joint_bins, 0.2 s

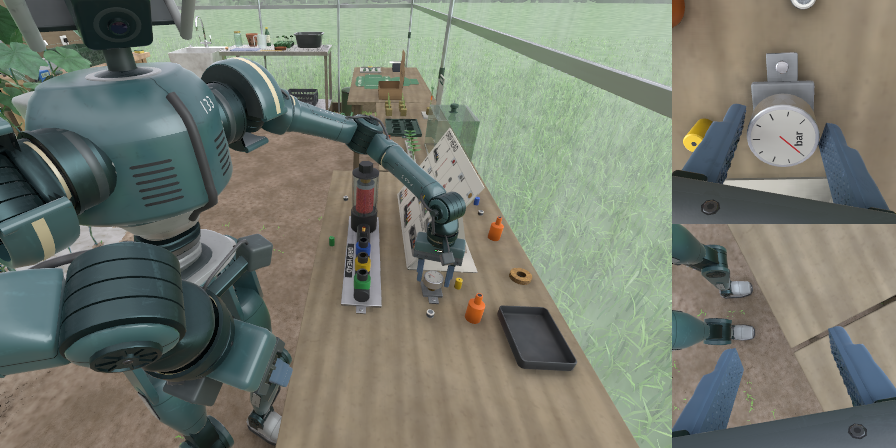R joints 123 59 -121 118 -57 64 -52, 381 -173 303, -6 43 -90, 99 16 1, 66. L joints 51 55 -70 84 -110 75 -52, 471 352 42, 1 0 -100, -98 -18 -1, 56. Torso joints 496. Base. Camera 579 -326 648, -41 72 -56, 87 49 -1

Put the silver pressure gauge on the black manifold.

128 128 128 128 128 128 128 152 128 128 128 128 128 128 128 94 128 128 128 128
